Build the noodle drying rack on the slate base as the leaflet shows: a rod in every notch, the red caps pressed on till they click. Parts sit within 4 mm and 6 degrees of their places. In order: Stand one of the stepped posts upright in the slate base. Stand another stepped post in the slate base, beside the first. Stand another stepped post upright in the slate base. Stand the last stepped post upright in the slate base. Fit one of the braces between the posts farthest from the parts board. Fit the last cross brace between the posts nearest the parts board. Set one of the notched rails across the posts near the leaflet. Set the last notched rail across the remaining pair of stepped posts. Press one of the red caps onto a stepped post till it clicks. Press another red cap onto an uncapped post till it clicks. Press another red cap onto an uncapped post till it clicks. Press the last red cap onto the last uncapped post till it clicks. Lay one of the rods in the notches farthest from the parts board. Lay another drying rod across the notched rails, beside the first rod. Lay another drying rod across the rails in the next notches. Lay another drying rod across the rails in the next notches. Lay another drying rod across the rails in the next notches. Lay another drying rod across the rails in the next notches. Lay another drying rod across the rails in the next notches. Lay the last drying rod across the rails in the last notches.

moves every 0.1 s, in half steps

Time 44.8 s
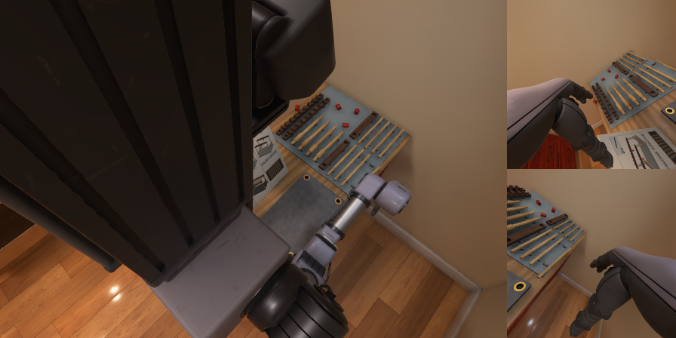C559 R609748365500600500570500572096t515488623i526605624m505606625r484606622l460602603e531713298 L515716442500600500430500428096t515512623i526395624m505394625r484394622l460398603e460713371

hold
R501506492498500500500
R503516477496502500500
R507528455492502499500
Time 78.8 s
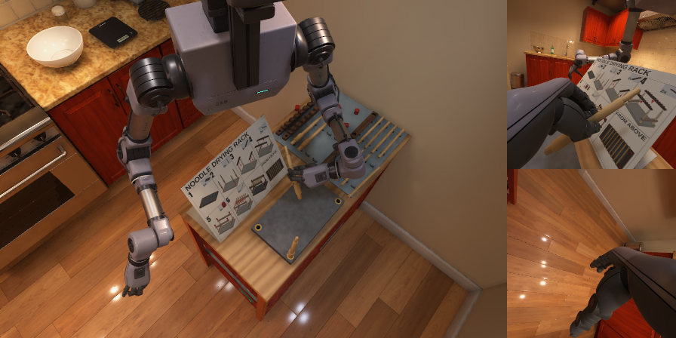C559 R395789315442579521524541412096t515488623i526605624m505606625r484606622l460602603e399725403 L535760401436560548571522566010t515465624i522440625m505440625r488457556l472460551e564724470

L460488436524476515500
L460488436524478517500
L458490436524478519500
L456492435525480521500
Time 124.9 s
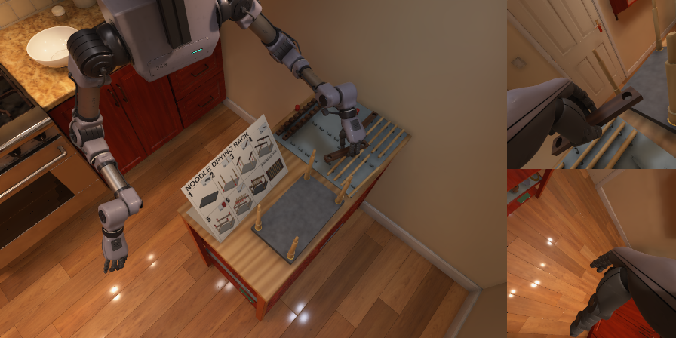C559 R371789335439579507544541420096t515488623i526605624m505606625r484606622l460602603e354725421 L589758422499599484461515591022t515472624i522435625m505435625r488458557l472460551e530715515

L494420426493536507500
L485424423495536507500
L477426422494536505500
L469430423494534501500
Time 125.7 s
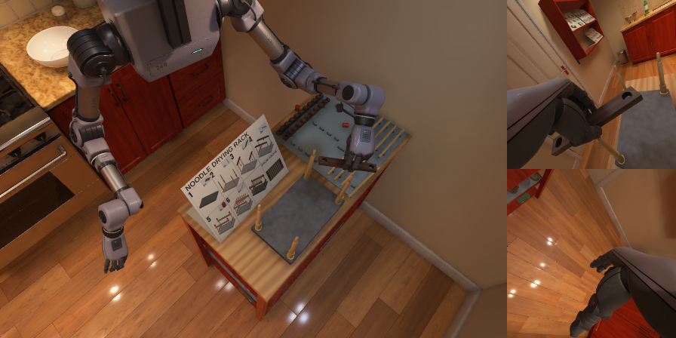C559 R371789335439579507544541420096t515488623i526605624m505606625r484606622l460602603e354725421 L575727389487597481513520597022t515472624i522435625m505435625r488457556l472460551e537714477

L431452427499532492500
L428458430501530492500
L424464434501530494500
L418470435501528494500
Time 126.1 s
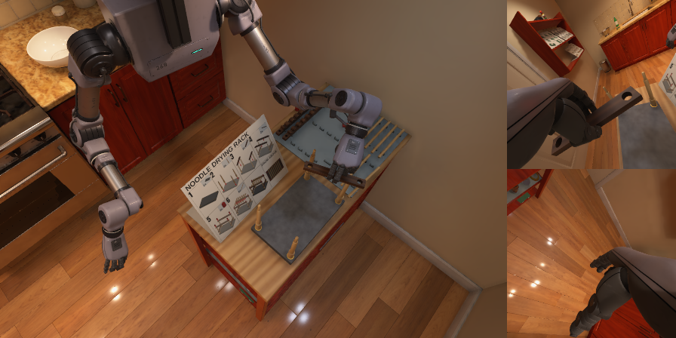C559 R371789335439579507544541420096t515488623i526605624m505606625r484606622l460602603e354725421 L562719375489598484534519592022t515472624i522435625m505435625r488457556l472460551e529712455

L414474435503528494500
L412482438503526494500
L411488440502526496500
L409502440502524498500
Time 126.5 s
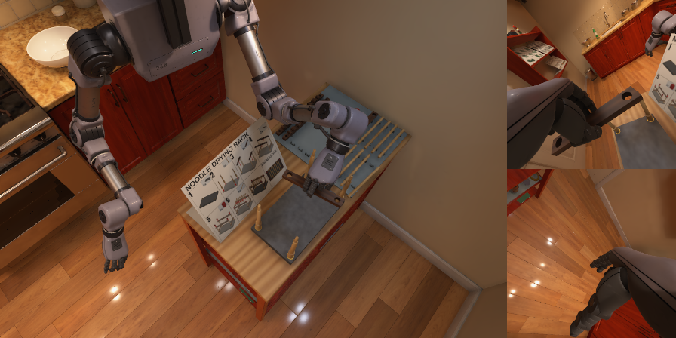C559 R371789335439579507544541420096t515488623i526605624m505606625r484606622l460602603e354725421 L540714360490599488556515582022t515472624i522435625m505435625r488457556l472460551e514708436

L413512444500522498500
L424526452500520498500
L435540459500516498500
L452556471
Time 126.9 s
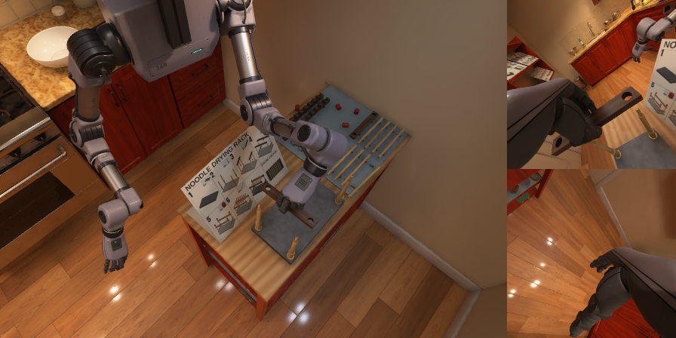C559 R371789335439579507544541420096t515488623i526605624m505606625r484606622l460602603e354725421 L522720349490599490568514572022t515472624i522435625m505435625r488457556l472460551e500704427

L466566482500502500500
L479566488
L491556495
L498544498
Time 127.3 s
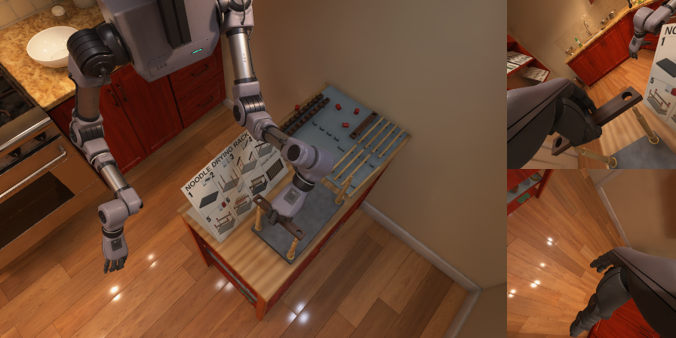C559 R371789335439579507544541420096t515488623i526605624m505606625r484606622l460602603e354725421 L517733346490599491568514572022t515472624i522435625m505435625r488457556l472460551e496707429

L500530500
L500516500
hold
hold
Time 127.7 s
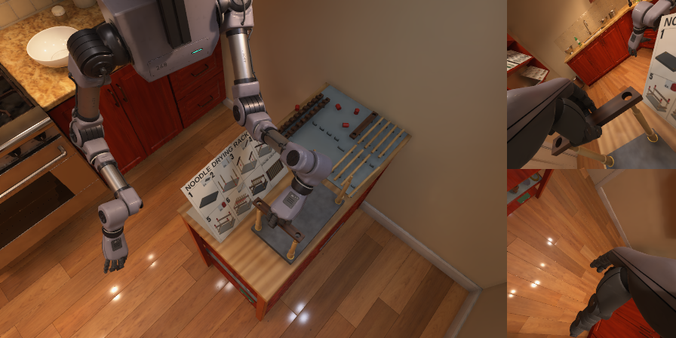C559 R371789335439579507544541420096t515488623i526605624m505606625r484606622l460602603e354725421 L517738346490599490568514572022t515472624i522435625m505435625r488457556l472460551e495708429

hold
hold
L500504500
L500510498
L500522500
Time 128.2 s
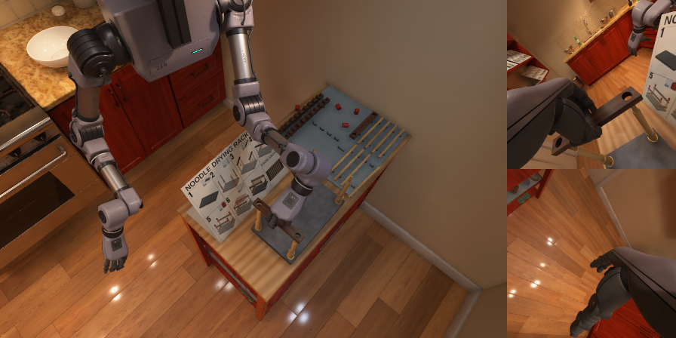C559 R371789335439579507544541420096t515488623i526605624m505606625r484606622l460602603e354725421 L517739346490599490568514572022t515472624i522435625m505435625r488457556l472460551e495708430

L502530500
L502536500
L500534500
L500530500
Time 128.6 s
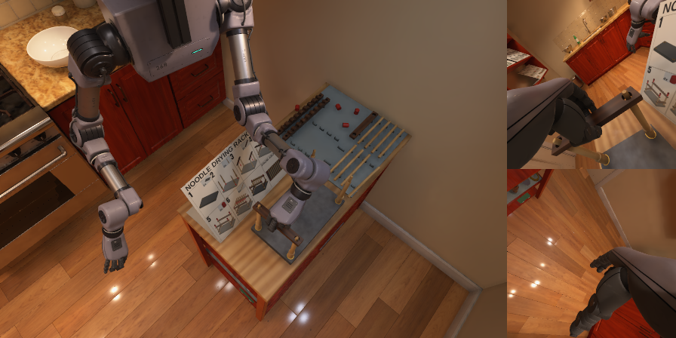C559 R371789335439579507544541420096t515488623i526605624m505606625r484606622l460602603e354725421 L517747346490599490568514572022t515472624i522435625m505435625r488457556l472460551e496709431

L500528500500500500500
L500546500
L500570502
L500580502
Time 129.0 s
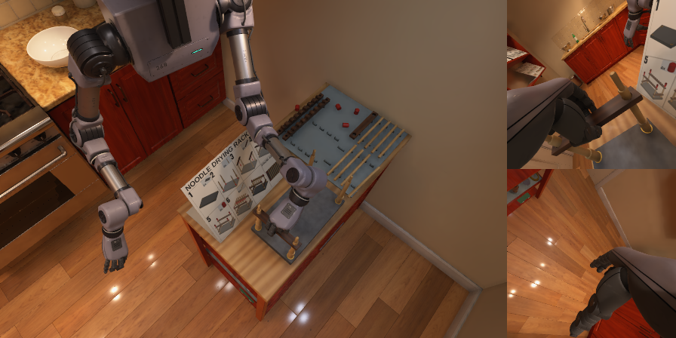C559 R371789335439579507544541420096t515488623i526605624m505606625r484606622l460602603e354725421 L517759346490599491568514572022t515472624i522435625m505435625r488457556l472460551e497710432

L500578500
L500578500
L500576500
L500554500
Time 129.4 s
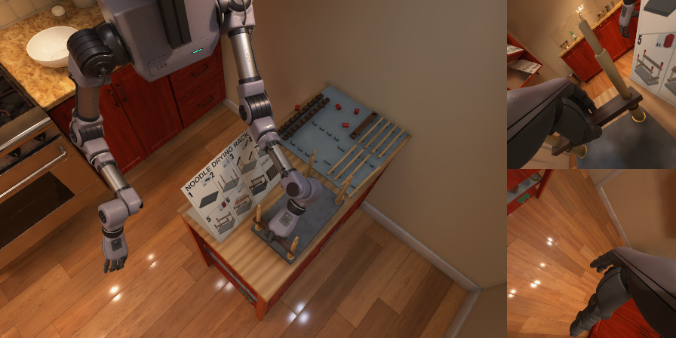C559 R371789335439579507544541420096t515488623i526605624m505606625r484606622l460602603e354725421 L517776346490599491568514572022t515472624i522435625m505435625r488457556l472460551e501708431

L502528500
L502510498
hold
hold
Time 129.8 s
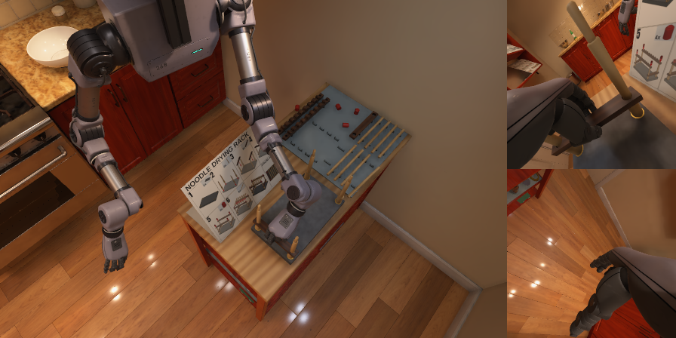C559 R371789335439579507544541420096t515488623i526605624m505606625r484606622l460602603e354725421 L518778346490599490568514572022t515472624i522435625m505435625r488457556l472460551e502706430

L498500500t502472490m500513495
Lt501479493i499510497m500510497
Lt500493498i500503499m500504499
Lt501500500i500499500m500500499
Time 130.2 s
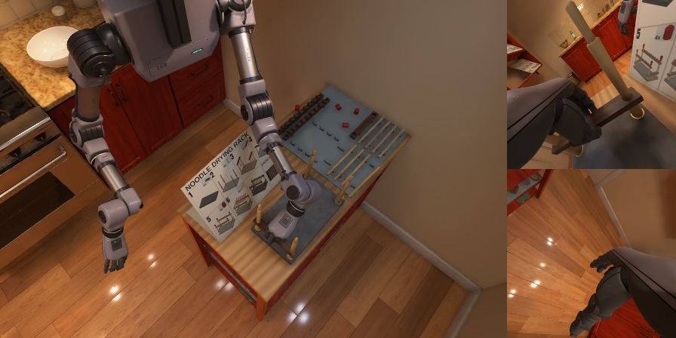C559 R371789335439579507544541420096t515488623i526605624m505606625r484606622l460602603e354725421 L517778346490599490568514572023t514473624i522435625m505435626r488457556l472460551e502706430

Lt501501500m500500499
Li500499500m500499500
Lt500501500i500499500m500499500
Lt500502500i500497500m500497500
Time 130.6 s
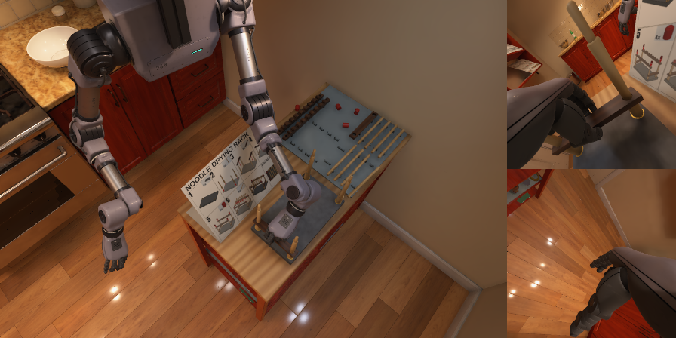C559 R371789335439579507544541420096t515488623i526605624m505606625r484606622l460602603e354725421 L517778346490599490568514572028t515475624i522433625m505433626r488457556l472460551e502706430

Lt500504500i500496500m500495500r500501503l500501502
Lt500503500m500496500r500502506l501502505
Lt500501500m500498500r500503507l501502506
L500498500r500502506l501502506
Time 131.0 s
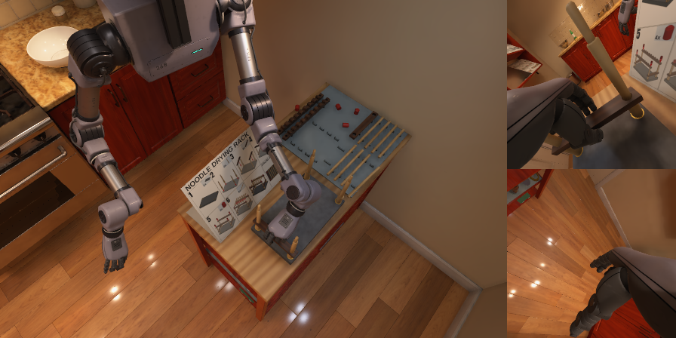C559 R371789335439579507544541420096t515488623i526605624m505606625r484606622l460602603e354725421 L517778346490599490568514572034t515478624i523429625m505429626r489460562l473462556e502706430

L500482500r500500505l500501504
L500460500
L502430500
L504408500r500500501l500500501
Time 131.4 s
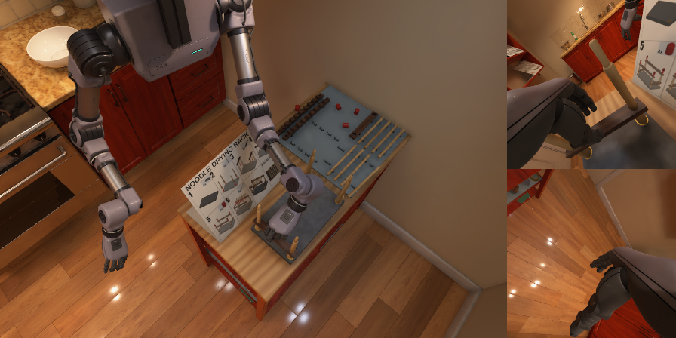C559 R371789335439579507544541420096t515488623i526605624m505606625r484606622l460602603e354725421 L517769346490599490568514572034t515478624i523429625m505429626r489460566l473463559e499709432

L510398501
L517396504
L525394505
L533398508
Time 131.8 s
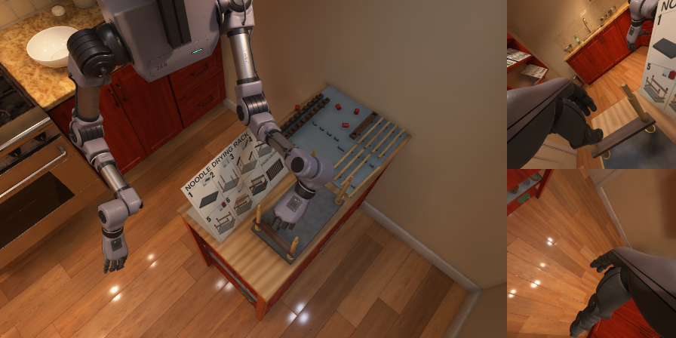C559 R371789335439579507544541420096t515488623i526605624m505606625r484606622l460602603e354725421 L522743347490599490568514572034t515478624i523429625m505429626r489460566l473463559e498709431

L546404519
L553416526
L556432532502500502500
L554456536502498502500
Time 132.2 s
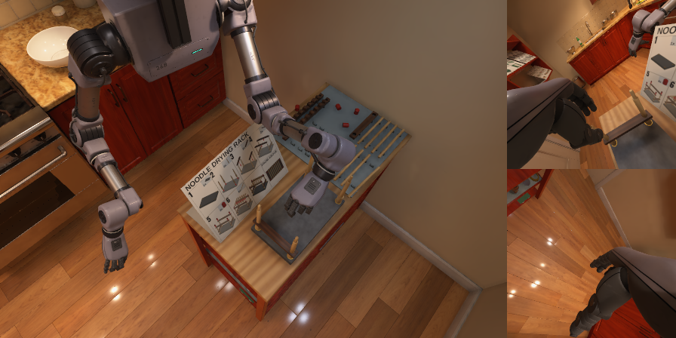C559 R371789335439579507544541420096t515488623i526605624m505606625r484606622l460602603e354725421 L533726353490599491568514572034t515478624i523429625m505429626r489460566l473463559e508706431

L560470545502490504500
L565478555505482506500
L572488566505474506500
L573498574505472507500
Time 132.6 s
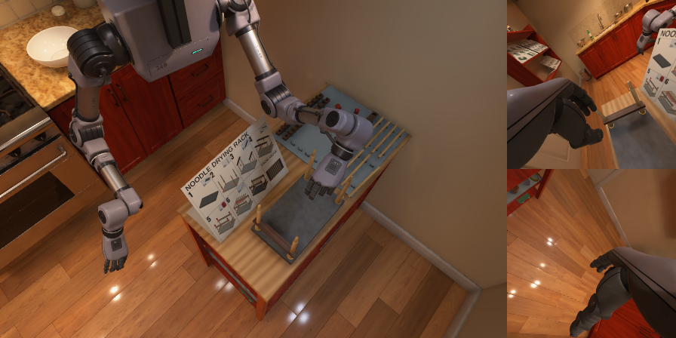C559 R371789335439579507544541420096t515488623i526605624m505606625r484606622l460602603e354725421 L548722366488599492556514582034t515478624i523429625m505429626r489460566l473463559e519709441

L572508580505470507500
L574512582505470507500
L570518583505470507500
L568524585505470507500
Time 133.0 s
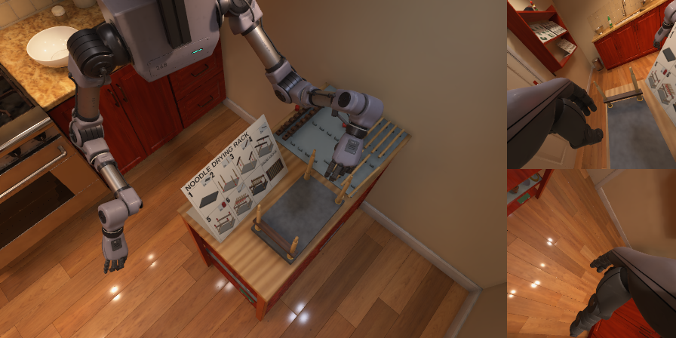C559 R371789335440579507544541420096t515488623i526605624m505606625r484606622l460602603e354725421 L564725384485598492534513593034t515478624i523429625m505429626r489460566l473463559e531713461

L564526583503470508500
L564528585503470506500
L562532585503470506500
L560536586503470506500
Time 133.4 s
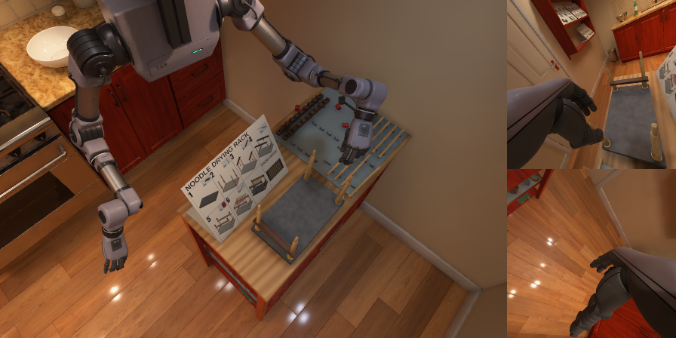C559 R371789335440579507544541420096t515488623i526605624m505606625r484606622l460602603e354725421 L578732403482598491511512599034t515478624i523429625m505429625r489460566l473463559e540712487

L558536584503472506500
L558538584502472504500
L556538582502472504500
L554542586502470504500
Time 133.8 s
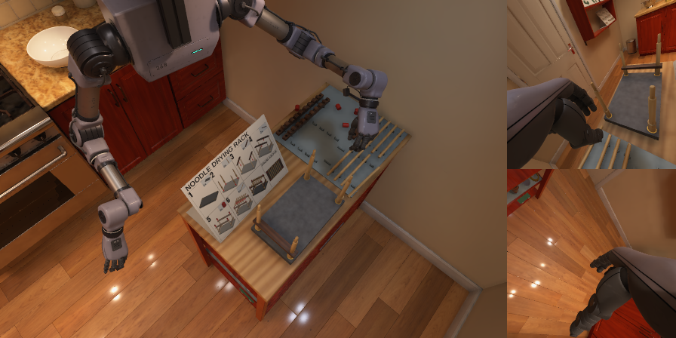C559 R371789335439579507544541420096t515488623i526605624m505606625r484606622l460602603e354725421 L590740422480597489489509599034t515478624i523429625m505429625r489460566l473463559e545704509

L554542584504472502500
L552542583504474500500
L552546581504472498500
L550548583506474497500
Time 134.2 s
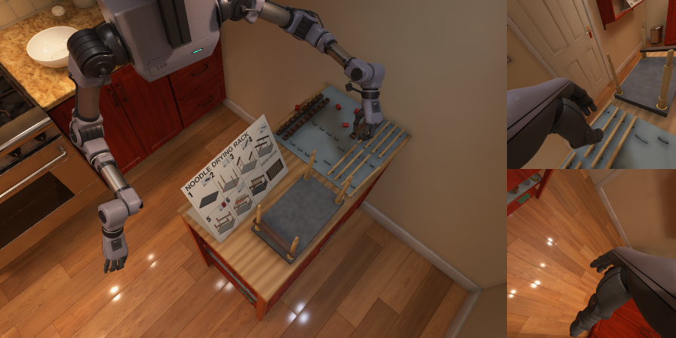C559 R371789335439579507544541420096t515488623i526605624m505606625r484606622l460602603e354725421 L602750440483598488468506595034t515478624i523429625m505429625r489460566l473463559e547694524

L550550585506474495500
L548550581505474493500
L545552579505474491500
L546554581507474489500
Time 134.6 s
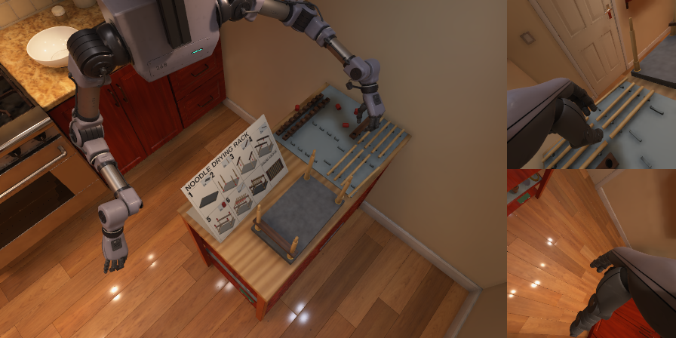C559 R371789335439579507544541420096t515488623i526605624m505606625r484606622l460602603e354725421 L613762458490599489451505587034t515478624i523429625m505429625r489460566l473463559e546690531

L543556580507476487500
L543562580505476487500
L541564576502476486500
L538564570502476484500
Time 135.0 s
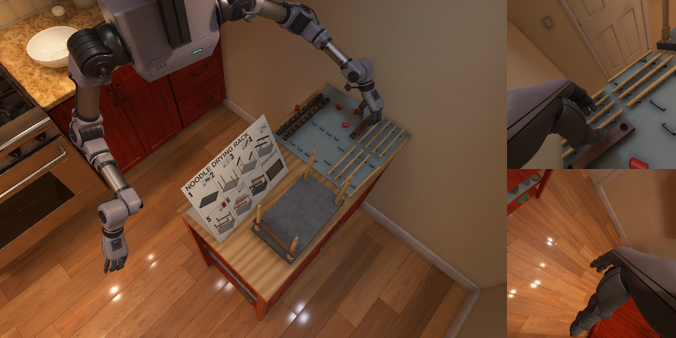C559 R371789335439579507544541420096t515488623i526605624m505606625r484606622l460602603e354725421 L623775476502600491436508576034t515478624i523429625m505429625r489460566l473463559e542693532

L528556555500478484500
L518542534499482488500
L508534519499490492500
L502528504
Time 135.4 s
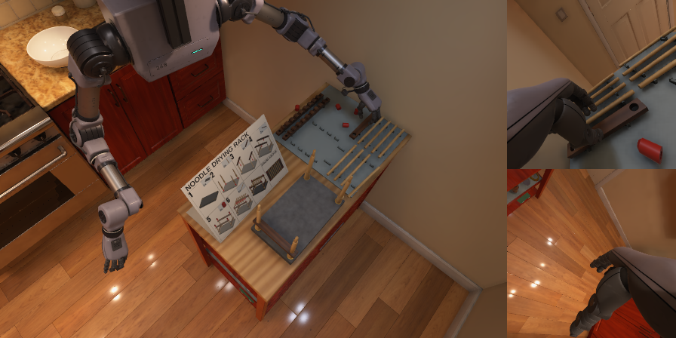C559 R371789335439579507544541420096t515488623i526605624m505606625r484606622l460602603e354725421 L627784483510599490429514569034t515478624i523429625m505429625r489460566l473463559e539700529

L500518498
hold
hold
hold
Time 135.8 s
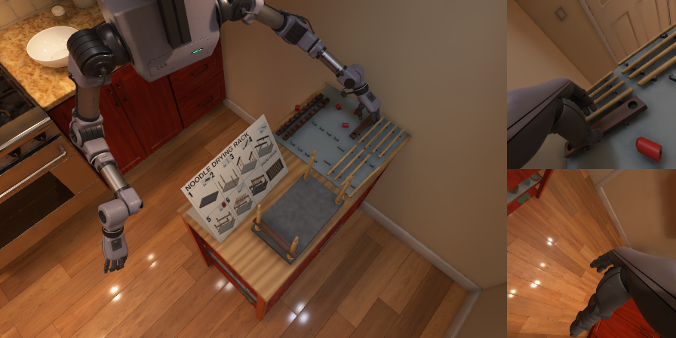C559 R371789335439579507544541420096t515488623i526605624m505606625r484606622l460602603e354725421 L627785482510599490429514569034t515478624i523429625m505429625r489460566l473463559e539701528

L500518502500500502500
L500534504
L500536500
L500530500
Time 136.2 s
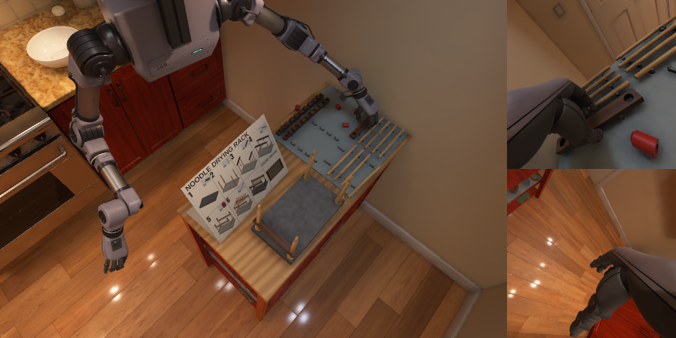C559 R371789335439579507544541420096t515488623i526605624m505606625r484606622l460602603e354725421 L627792483510599490429514569034t515478624i523429625m505429625r489460566l473463559e539704522

L500518500
hold
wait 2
Lt500498500i500502500m500502500
Lt500495500i500505500m500505500
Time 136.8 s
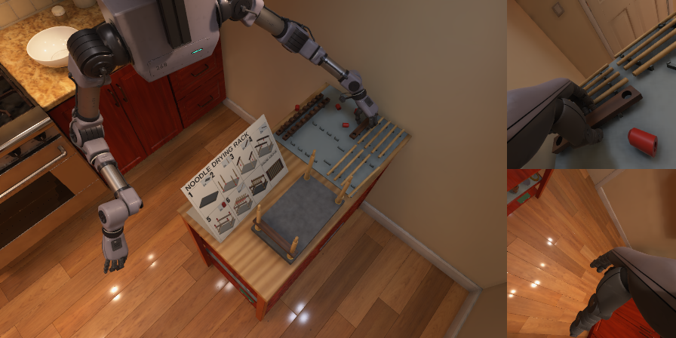C559 R371789335439579507544541420096t515488623i526605624m505606625r484606622l460602603e354725421 L627793483510599491429513569033t515477624i523429625m505429625r489460566l473463559e539705520

Lm500505500
Lt500496500i500505500m500506500
L500500500t500496500i500500499m500500499
Lt501494499i500503499m500503499
